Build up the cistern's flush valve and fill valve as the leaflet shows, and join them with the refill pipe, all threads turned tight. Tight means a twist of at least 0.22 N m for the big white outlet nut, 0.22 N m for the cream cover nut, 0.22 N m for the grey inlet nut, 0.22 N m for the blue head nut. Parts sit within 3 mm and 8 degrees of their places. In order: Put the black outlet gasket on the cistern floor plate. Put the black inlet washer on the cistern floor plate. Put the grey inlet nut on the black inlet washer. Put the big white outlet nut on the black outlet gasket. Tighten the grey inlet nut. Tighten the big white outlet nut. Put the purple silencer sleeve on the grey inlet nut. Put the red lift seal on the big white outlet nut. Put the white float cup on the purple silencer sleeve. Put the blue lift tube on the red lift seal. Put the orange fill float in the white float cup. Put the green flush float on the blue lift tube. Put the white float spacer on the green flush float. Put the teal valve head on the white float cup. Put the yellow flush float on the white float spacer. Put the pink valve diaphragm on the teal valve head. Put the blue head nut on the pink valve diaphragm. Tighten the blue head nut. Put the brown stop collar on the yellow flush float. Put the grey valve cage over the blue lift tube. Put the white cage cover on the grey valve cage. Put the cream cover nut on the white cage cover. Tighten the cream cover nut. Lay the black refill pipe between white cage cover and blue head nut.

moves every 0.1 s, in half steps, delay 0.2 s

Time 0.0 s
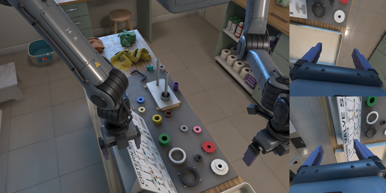C547 R481660339500600500593500536094e440531359 L589657331500600500593500536094e600617420

hold
R500484500
R500460500
R500446500
R500446500
R500462500
R498484501
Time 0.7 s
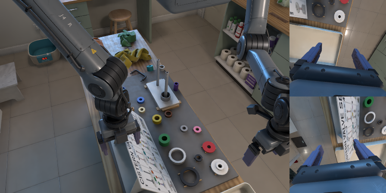C547 R481651339500600500593500536094e437527362 L589657331500600500593500536094e600617420

hold
hold
hold
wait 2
B499501496
B497502490
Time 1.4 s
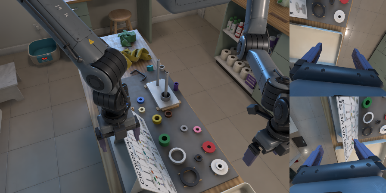C547 R481648339500600500593500536094e435525365 L589657331500600500593500536094e600617420

B494503483
B492505477
B491506470
B489508464
R500500500 B487509458
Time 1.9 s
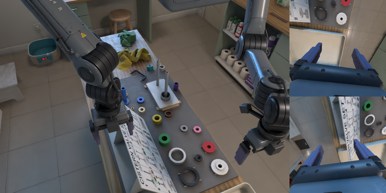C547 R474648346500600500595500531094e432525373 L582657332500600500595500530094e598617420

B485510453
B483511448
B482512442
B481514438
B480515434
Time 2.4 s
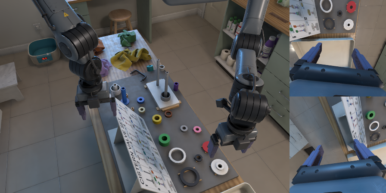C547 R458648370500600500599500513094e421525402 L562657336500600500599500513094e594617420

B479515430
B478516426
B477517424
B476517422
B475517421
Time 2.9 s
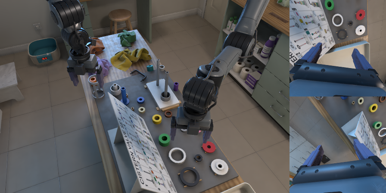C547 R443648410500600500599500486094e416525450 L533657350500600500599500486094e587617421

B475518419
B475518418
B475519418
B475518419
B476518420
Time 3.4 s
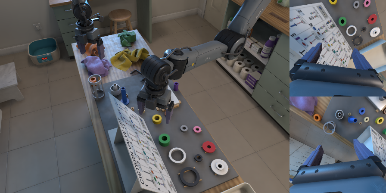C547 R439648460500600500590500456094e425525506 L506657375500600500590500456094e579617426

B476518421
B476517423
B477516426
B479515429
B480515432
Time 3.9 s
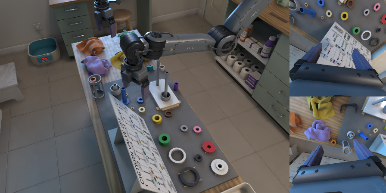C547 R451648508500600500572500430094e452525556 L489657406500600500572500430094e574617432

B480514436
B481513441
B483512445
B485510450
B486509456
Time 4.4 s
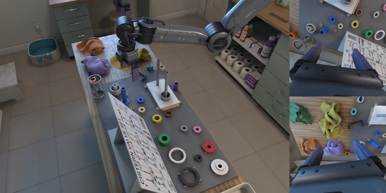C547 R471648542500600500552500415094e485525589 L482657434500600500552500415094e571617439

B488508462
B490507468
B492505474
B494504480
B496503487
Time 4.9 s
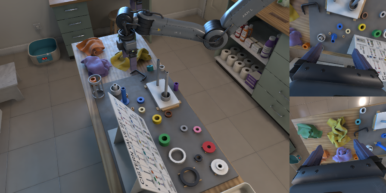C547 R487648561500600500539500408094e510525606 L481657452500600500538500408094e570617443

B498501494
hold
hold
hold
hold
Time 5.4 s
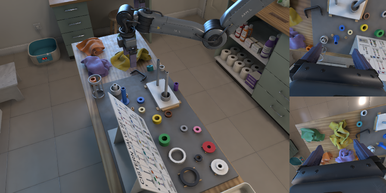C547 R491648564500600500535500406094e517525610 L481657456500600500535500406094e570617445

hold
R500504500 L500504500
R500518500e500518500 L500518500e500518500
R500532500e501534502 L500534500e500536500
R503544501e500544500 L502544499e500544500
R500552500e495546496 L500550500e502542499
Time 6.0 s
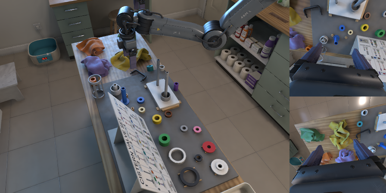C547 R490651564500600500535500406094e516527609 L481660456500600500535500406094e570619445

R499550498e495544496 L500550500e502540499
R500540500e500540500 L500540500e500540500
R500536500e504540502 L500538500e500540500
R500538500e501540502 L500538500e500540500
R500536500e501538502 L500536500e500540500
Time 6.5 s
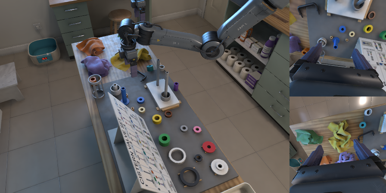C547 R490664564500600500535500406094e516539609 L481672456500600500535500406094e570631445

R500526500e507532503 L500524500e498536501
hold
hold
hold
L500504500
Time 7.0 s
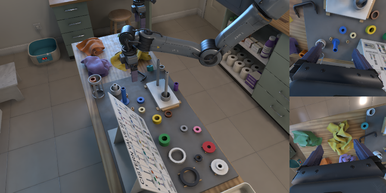C547 R491670564500600500535500406094e517548610 L482679456500600500535500406094e570640445

hold
hold
hold
R499500503500496500500
R499498505498494501500
R495498508499492503500
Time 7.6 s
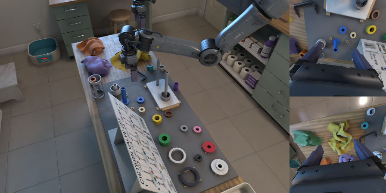C547 R491670564500600500536500407094e516547609 L481679456500600500535500406094e570640445

R493500509499488503500
R492498510498484504500
R493498511498482504500
R494498513498478504500e514496512
R492498514496476505500e518496515
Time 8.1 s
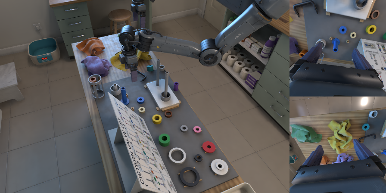C547 R489670567497600498546500411094e519548612 L481679456500600500535500406094e570640445

R491498517496474505500
R491498517497472507500
R490498515498468508500
R492500514496464509500
R491502512496462509500e527510526
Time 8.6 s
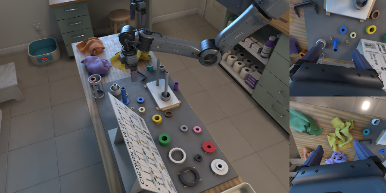C547 R487669571493600494567500426094e524547617 L481679456500600500535500406094e570640445

R493504511496462509500e527514526
R493504509497458511500e525516522
R494506506497456514500e524518521
R494508501498454515500e524520521
R493508500498452515500e524524521
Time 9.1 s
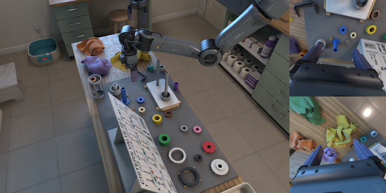C547 R485670574487598486590506457094e531550623 L481679456500600500535500406094e570640445

R494510494498450515500e524526521
R496510489500448519500e523528519
R494512483499446522500e518528515
R494512478499446522500e518530515
R495514475500444523500e513536511
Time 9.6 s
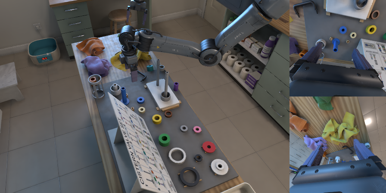C547 R483673572480595477598521503094e538557628 L481679456500600500535500406094e570640445

R494514471501444525500e513536511
R494512466502444527500e509536507
R492512460502442527500e506538506
R495512456503442528500e501538502 Le502502499
R494510452504444530500
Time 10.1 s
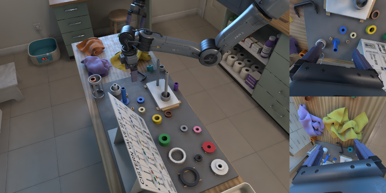C547 R481676564474590465574542552094e541567631 L481679456500600500535500406094e570640445

R493508450505444532500
R493506450503444533500
R495506449505446532500
R494504448506448534500e488530491
R493502446505450536500e484522489
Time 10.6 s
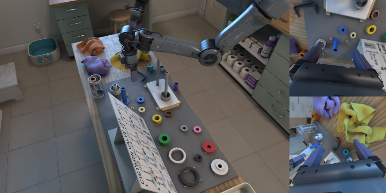C547 R479679550471583453522554581094e541577631 L481679456500600500535500406094e570640445

R492498444507448538500e484522489
R496500446509452534500e483524487
R496498451508456533500e484520489
R497496453507458531500e483518487
R497496455507460531500e483516487
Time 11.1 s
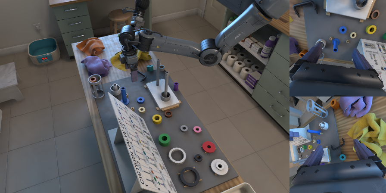C547 R478679535469577444465545582094e537585628 L481679456500600500535500406094e570639445

R498496457507462531500e483512487
R497494460506464529500e483510487
R497494464507468526500e483508487
R498496469505472525500e486508488
R499496471504476523500e487506489
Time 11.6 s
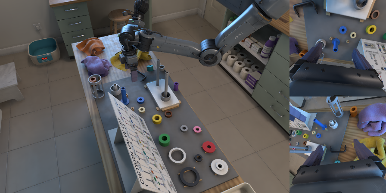C547 R477678523470572437427524563094e532589624 L481679456500600500535500406094e570640445

R499496475505478520500
R499496479505482516500
R500496484504484514500
R499496487503488512500
R499498491502492508500
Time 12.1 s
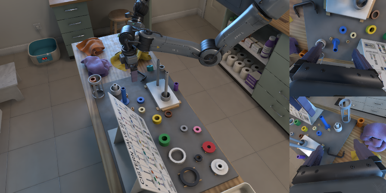C547 R477677516470569434412506547094e528591621 L481679456500600500535500406094e570640445

R501498495502494503500
R501500497
hold
R500500500
hold
hold
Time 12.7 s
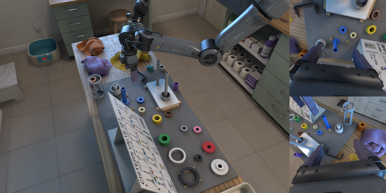C547 R477676514470569434409500541094e527592620 L481679456500600500535500406094e570640445

L499498498
L494492490496506505500
L482480478490512511500
L472468465484520516500
L464454456478530522500
L461440451471538525500
L460426449464546529500
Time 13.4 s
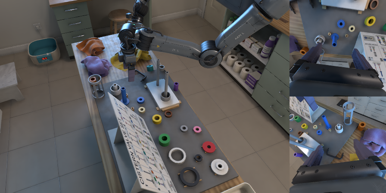C547 R477676514470569434409500541094e527592620 L478675451492599493527496404094e569640441

L461418454457554530500
L467414461451562527500
L475418471443568522500
L486430480439574518500
L495452487435578509500
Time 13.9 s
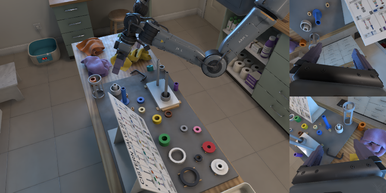C547 R477676514470569434409500541094e527592620 L467654439457585470485461409094e569637421

L505480490432580499500
L519506489429582491500
L534530482429582482500
L550548475431578474500
L566562465437572468500e540448422
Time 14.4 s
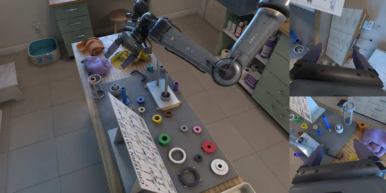C547 R477676514470569434409500541094e527592620 L467644435427561469441421481094e573626394

L581570456443566464500e544446429
L591572445450560463500e548446436
L598570441457552460500e547452446
L600564442465546461500e544458457
L595554445471538464500e539462465
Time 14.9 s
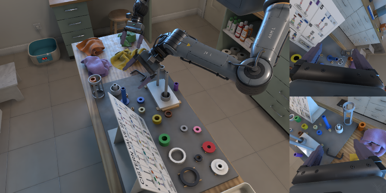C547 R477676514470568434409500541094e527592620 L487661424430569481439456566094e584610372

L588544449476530468500e535466472
L575532457484524473500e530472480
L557524470489518478500e521480485
L539516479493512485500
L517506490496504493500
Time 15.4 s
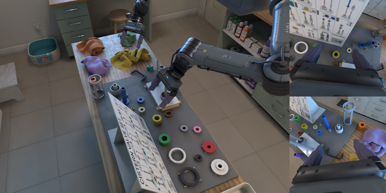C547 R477676514470569434409500541094e527592620 L513674409448584482459494591094e596600363

hold
L498500501500500500500
hold
hold
L507508484
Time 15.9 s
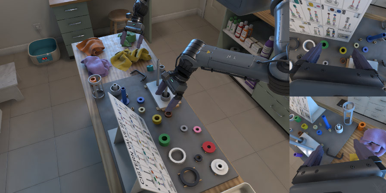C547 R477676514470569434409500541094e527592620 L518677406453587482464500593094e598599361

L516518465
L527528444500502500500
L533534431499504503500
L538538423499506503500
L539540421500510504500
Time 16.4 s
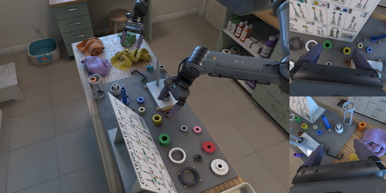C547 R477676514470569434409500541094e527592620 L521680399453587482464500593094e606597359

L535538418500514507500
L538540419498518508500
L537540422497522511500
L537540422497526511500
L537538422498532513500
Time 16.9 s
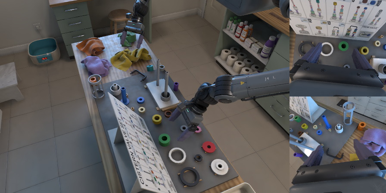C547 R477676514470569434409500541094e527592620 L532691377448584487475500597094e626591356

L535538423498536515500
L536538425499538517500
L534538428501542518500
L527536437503540517500
L521536450504534514500
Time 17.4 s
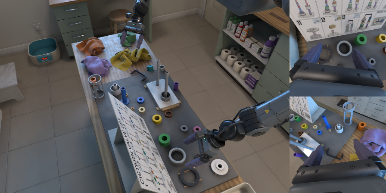C547 R477676514470569434409500541094e527592620 L542702355436576504506500600094e634590357

L510532470503522510500e465538507
L501526486503512505500
L497514495
hold
hold
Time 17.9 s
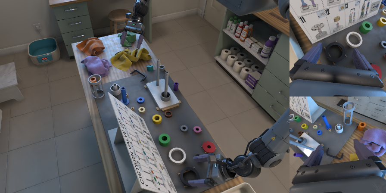C547 R477676514470569434409500541094e527592620 L546711343431568524533500594094e626599359

hold
L496512500
L491524501
L488534503
L488536503
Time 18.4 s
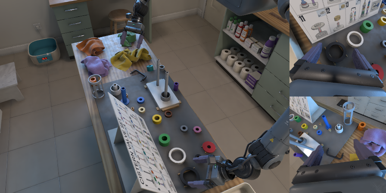C547 R477676514470569434409500541094e527592620 L546713343431568524533500594094e625601359

L489532504
L492524502
hold
L500502500
hold
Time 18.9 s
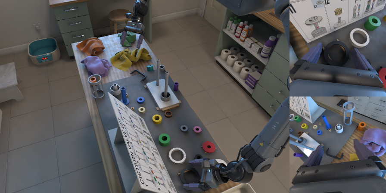C547 R477676514470569434409500541094e527592620 L543722344431568525533500594094e620609363

hold
L500500500500500500478
hold
hold
hold
hold
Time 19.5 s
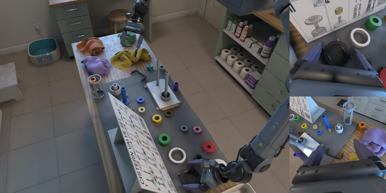C547 R477676514470569434409500541094e527592620 L543722344431568524533500594089e620610363

hold
L500500500500500500492
L501484502
L500462507
L496450524
L490446546
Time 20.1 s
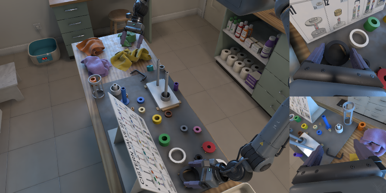C547 R477676515470569434409500541094e527592620 L543719345431568524533500594078e620608362

L486446569
L486446581
L487446587
L485446588
L484446589
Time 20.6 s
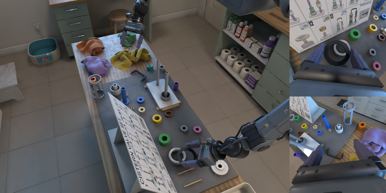C547 R477676514470569434409500541094e527592620 L540704361431568524533500595078e629594358

L483446587
L485446588500500500500
L485448588
L484448586
L484448586
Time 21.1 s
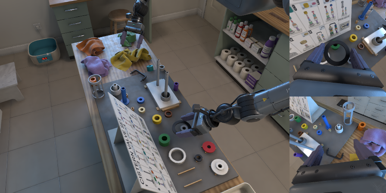C547 R477676514470569434409500541094e527592620 L536689386431568524533500595078e635587357

L485448588
L485450591
L483456592e468512498
L484462594
L483466596
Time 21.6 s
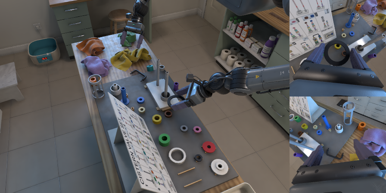C547 R477676514470569434409500541094e527592620 L532675411431568524533500595078e634587356

L483474599
L483484599
L483492599
L485500591
L486508578e435548527
